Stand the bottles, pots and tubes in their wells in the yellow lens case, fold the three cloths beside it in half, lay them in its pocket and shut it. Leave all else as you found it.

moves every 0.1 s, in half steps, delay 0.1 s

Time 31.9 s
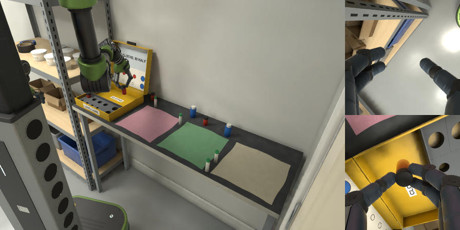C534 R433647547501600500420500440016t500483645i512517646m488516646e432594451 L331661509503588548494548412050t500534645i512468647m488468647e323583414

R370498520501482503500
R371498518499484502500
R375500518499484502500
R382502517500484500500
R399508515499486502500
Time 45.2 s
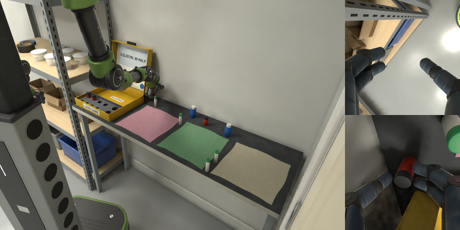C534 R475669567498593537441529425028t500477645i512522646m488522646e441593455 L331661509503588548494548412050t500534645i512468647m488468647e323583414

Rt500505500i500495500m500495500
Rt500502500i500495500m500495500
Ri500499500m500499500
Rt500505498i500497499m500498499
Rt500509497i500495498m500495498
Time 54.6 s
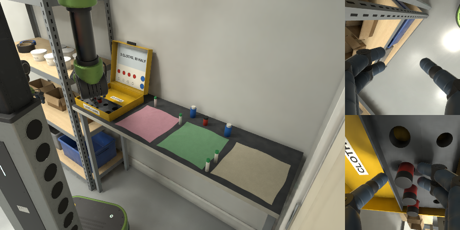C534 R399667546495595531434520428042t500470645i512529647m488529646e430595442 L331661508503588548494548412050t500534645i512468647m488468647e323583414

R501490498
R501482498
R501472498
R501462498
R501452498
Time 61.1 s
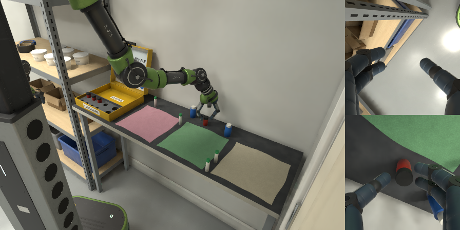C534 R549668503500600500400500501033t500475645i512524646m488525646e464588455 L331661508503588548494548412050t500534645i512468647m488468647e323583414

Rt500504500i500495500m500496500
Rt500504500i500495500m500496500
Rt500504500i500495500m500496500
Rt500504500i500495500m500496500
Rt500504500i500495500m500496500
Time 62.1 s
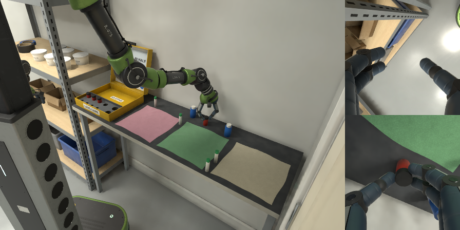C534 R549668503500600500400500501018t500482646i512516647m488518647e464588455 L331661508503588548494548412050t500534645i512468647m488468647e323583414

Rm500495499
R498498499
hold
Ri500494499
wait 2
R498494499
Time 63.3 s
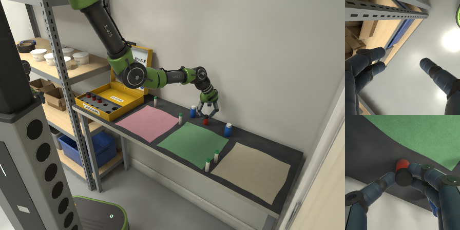C534 R549666503500600500400500501016t500483645i512516647m488517647e463588455 L331661508503588548494548412050t500534645i512468647m488468647e323583414

R498442499
R498438499
R493436501
R484440501
R469448506500496500500
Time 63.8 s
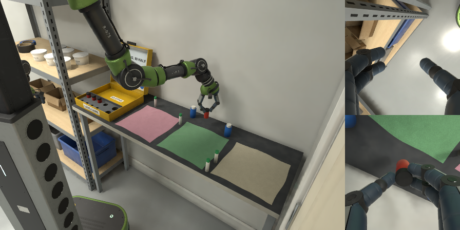C534 R549655503500600500400500501016t500483645i512516647m488517647e461589454 L331661508503588548494548412050t500534645i512468647m488468647e323583414

R449456510500492500500
R429466516500490500500
R409476522500486500500
R393486528500484500500t500507498i500494498m500495498
R378492530500482500500t500507497i500493497
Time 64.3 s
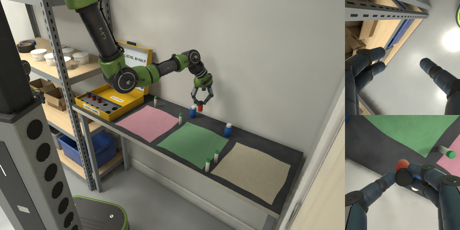C534 R539647506500600500400500496016t500483645i512516647m488517647e453592450 L331661508503588548494548412050t500534645i512468647m488468647e323583414

R371498531499480502500t500508497i500492497m500494497
R369498532499480502500m500494498
R369500532499480502500
R369500532500480500500
R367500532502480501500
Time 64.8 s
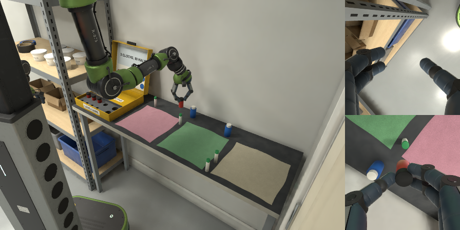C534 R513646512500600500401500483016t500483645i512516647m488517646e441595443 L331661508503588548494548412050t500534645i512468647m488468647e323583414

R367500532502480501500
R367500532501480503500
R369500532499480502500
R369500532499480502500
R369500532499478502500
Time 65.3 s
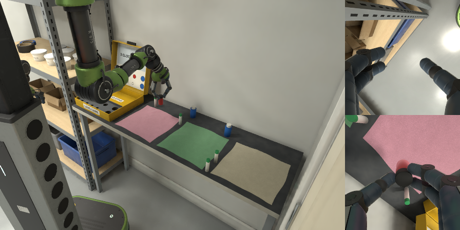C534 R487646519501600500405501469016t500483645i512516647m488517646e434595435 L331661508503588548494548412050t500534645i512468647m488468647e323583414

R369500532501478503500
R368500534501480503500
R369500532501480503500
R368500534502480501500
R369500532499480502500
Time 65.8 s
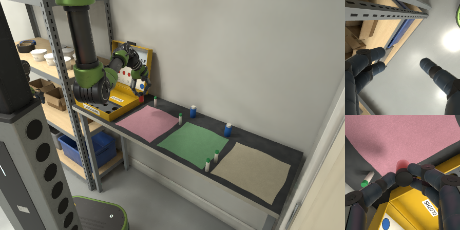C534 R460646526501600500410500456016t500483645i512516647m488517646e434595432 L331661508503588548494548412050t500534645i512468647m488468647e323583414

R368500534499480502500
R370500535499480502500
R370500535501480503500
R373500532501480503500
R378502530501482503500
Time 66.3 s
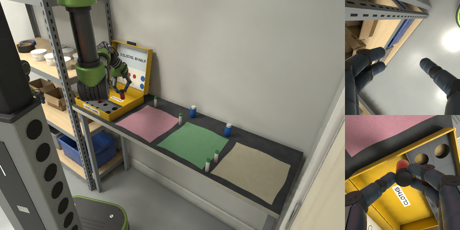C534 R433647533501600500418500443016t500483645i512516647m488517646e434595438 L331661508503588548494548412050t500534645i512468647m488468647e323583414

R394508526499484502500
R410512523499486502500
R433520516500488500500
R453526512t500507498i500494498m500495498
R473532505t500505498i500495498m500496498
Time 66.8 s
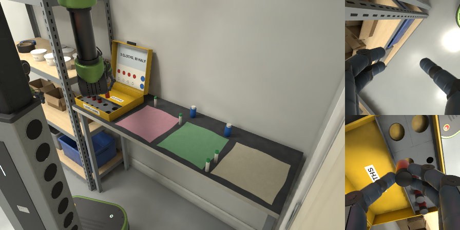C534 R413649538501600500424500435016t500483645i512516647m488517646e430594446 L331661509503588548494548412050t500534645i512468647m488468647e323583414

R486536502501498503500
R496536500m500496499
R499534497
R501530498
R501524498
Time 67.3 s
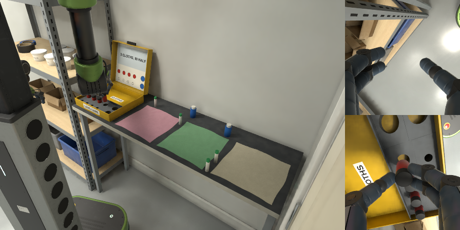C534 R409656539500600500426500433016t500483645i512516647m488517646e429594448 L331661508503588548494548412050t500534645i512468647m488468647e323583414

R501518498
R501510498
R501506498
hold
hold
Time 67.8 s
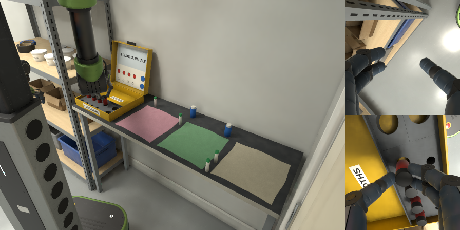C534 R409659539500600500426500433016t500483645i512516647m488517646e429594448 L331661509503588548494548412050t500534645i512468647m488468647e323583414

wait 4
R501500498
hold
hold
R501500498
R502502496497500501500
R502502496497500503500
R501504498
R501506498
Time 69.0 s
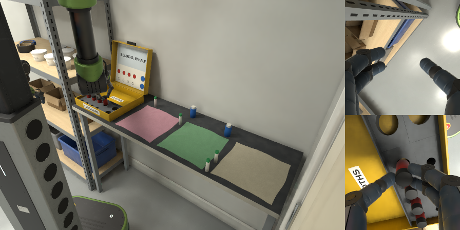C534 R409660539499600499426499433016t500483645i512516647m488517646e429594448 L331661508503588548494548412050t500534645i512468647m488468647e323583414

R501510498
R501512498
R501514498
R501514498
R501514498
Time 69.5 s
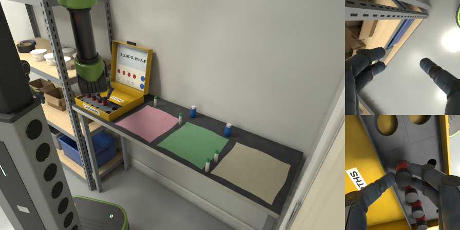C534 R409662539498600498426498433016t500483645i512516647m488517646e429594448 L331661508503588548494548412050t500534645i512468647m488468647e323583414

R501514498
R501514498
R501514498
R499514497
R499512497
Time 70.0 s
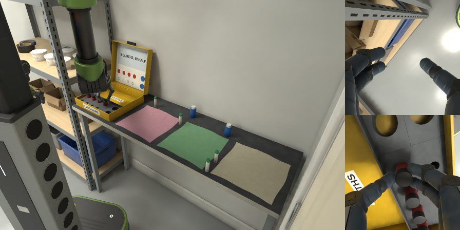C534 R409665539499600498426498433016t500483645i512516647m488517646e429594449 L331661509503588548494548412050t500534645i512468647m488468647e323583414

hold
R501504498
R501498498t500507498i500494498m500494498
hold
hold
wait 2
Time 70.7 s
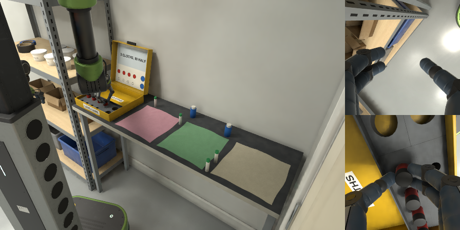C534 R409666539498600498426498433016t500483645i512516646m488517646e428594449 L331661509503588548494548412050t500534645i512468647m488468647e323583414

hold
Rt500504499i500496499m500496499
Rt500501500i500499500m500499500
Rt500499500i500501500m500501500
Rt500498500i500502500m500502500
Rt500497500i500504500m500504500
Rt500495500i500507500m500506500
Rt500487500i500514500m500514500
Rt500486500i500514500m500513500
hold
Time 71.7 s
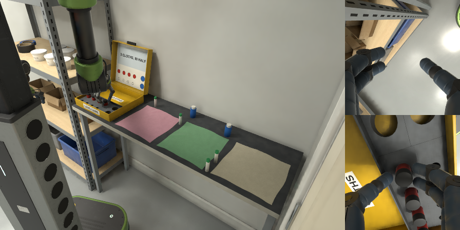C534 R409666539498600498426498433031t500476645i512524647m488524647e428594449 L331661509503588548494548412050t500534645i512468647m488468647e323583414

Rt500489501
Rt500488501
Rt500487501
Rt500486501
Rt500497500
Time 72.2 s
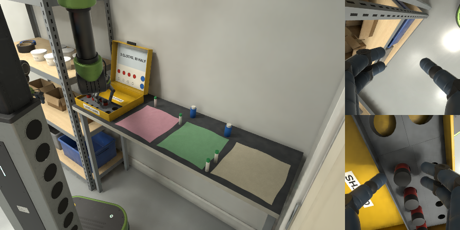C534 R409666538499600498426498433052t500465645i512534647m488534646e428594449 L331661508503588548494548412050t500534645i512468647m488468647e323583414

Rt500503500
Rt500505500
R499496497t500504500
R499492497
R501488498
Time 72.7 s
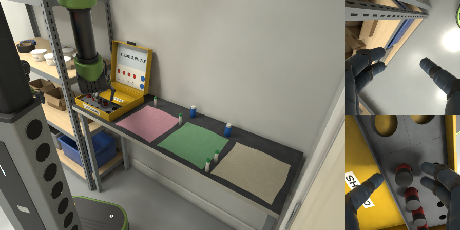C534 R409666539498600498426498433053t500464645i512534647m488534646e428594449 L331661508503588548494548412050t500534645i512468647m488468647e323583414

R501480498
R501472498
R501460498
R501452498
R503444499
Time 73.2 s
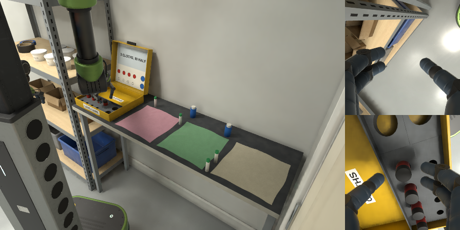C534 R409662538498600498426498433052t500465645i512534647m488534646e429594448 L331661509503588548494548412050t500534645i512468647m488468647e323583414

R510442498
R522446495500504500500
R538454493500506500500
R560466490500510500500
R580476488500512500500
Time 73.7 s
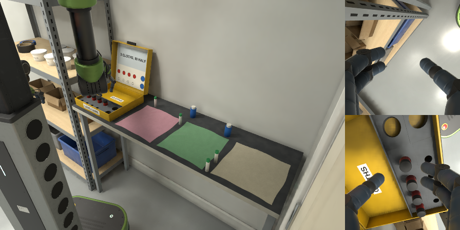C534 R412651538498600499425498434052t500465645i512534647m488534646e430594446 L331661509503588548494548412050t500534645i512468647m488468647e323583414

R601486485501516498500
R616494482501520498500
R625500480501520498500
R630504480501522498500
R633506479501522498500
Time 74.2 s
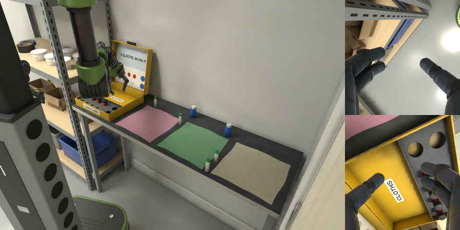C534 R435648535498600499417498444052t500465645i512534647m488534646e434595440 L331661508503588548494548412050t500534645i512468647m488468647e323583414

R633506479501522498500
R633504479501522498500
R633504479501522498500
R633504479499522497500
R633504479499520497500
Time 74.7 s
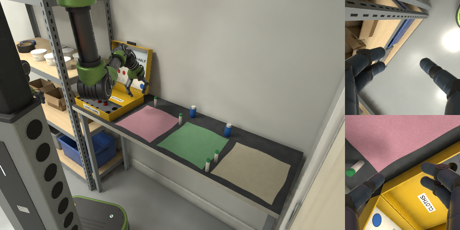C534 R459650532498600500410498456052t500465645i512534647m488534646e435595439 L331661508503588548494548412050t500534645i512468647m488468647e323583414

R633504479499520497500
R634504480501522498500
R634504480502522496500
R633504479502522496500
R632504481499522497500
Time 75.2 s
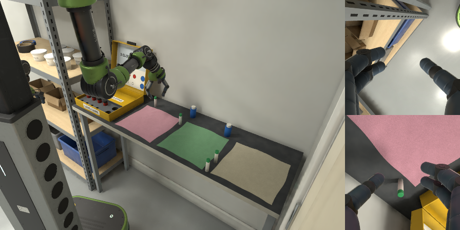C534 R486651528498600500405498470052t500465645i512534647m488534646e438595443 L331661508503588548494548412050t500534645i512468647m488468647e323583414

R632504481499522497500
R632504481499522497500
R630504480501520498500
R623504481501520498500
R612508481501518498500
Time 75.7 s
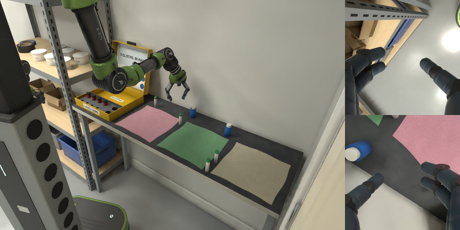C534 R513652525499600500401499485052t500465645i512534647m488534646e446593452 L331661509503588548494548412050t500534645i512468647m488468647e323583414

R593512485499516497500
R574518488499512497500
R552524491
R534530493501506498500
R517534497
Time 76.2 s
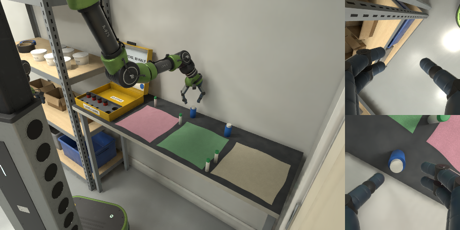C534 R532655522499600499400499495052t500465645i512534647m488534646e456589459 L331661509503588548494548412050t500534645i512468647m488468647e323583414

R506536496
R501536498
R497534497
R497528497
R496522498
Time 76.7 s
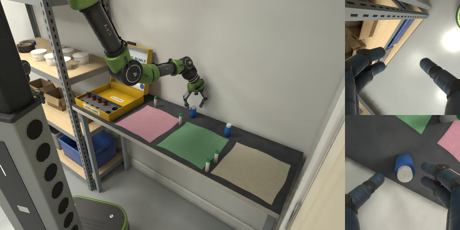C534 R534663522500600500400500497052t500465645i512534647m488534646e458588460 L331661509503588548494548412050t500534645i512468647m488468647e323583414

R498514499
R498510499
hold
hold
hold
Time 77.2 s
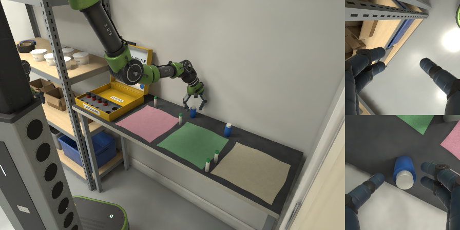C534 R534667522500600500400500497052t500465645i512534647m488534646e459588461 L331661509503588548494548412050t500534645i512468647m488468647e323583414

hold
hold
hold
R496496498
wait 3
R499498497t500505500i500495500m500495500
hold
Rt500505500i500495500m500495500
Rt500505500i500494500m500495500
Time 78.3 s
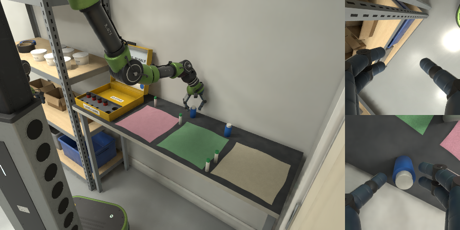C534 R534666522500600500400500497044t500469645i512530647m488530647e459588461 L331661509503588548494548412050t500534645i512468647m488468647e323583414

Rt500505500i500494500m500495500
Rt500505500i500494500m500495500
Rt500505500i500494500m500495500
Rt500505500i500494500m500495500
Rt500505500i500494500m500495500
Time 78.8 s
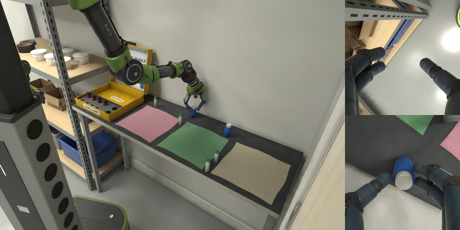C534 R534666522500600500400500497029t500476645i512522647m488523647e459588461 L331661509503588548494548412050t500534645i512468647m488468647e323583414

Rt500501500i500499500m500495500
Rt500503499i500497499m500498499
Rt500507498i500494498m500496499
Rt500508497m500496498
Rt500507498i500494498
Rm500495498
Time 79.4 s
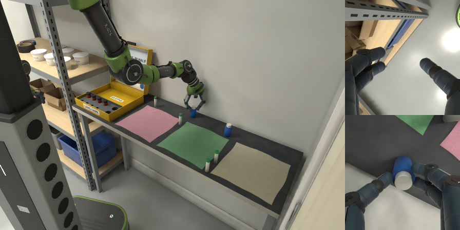C534 R534666522500600500400500497026t500478645i512521647m488521647e459588461 L331661509503588548494548412050t500534645i512468647m488468647e323583414

Ri500493498
hold
hold
R498494499t500507498
R498490499m500494499
R498480499
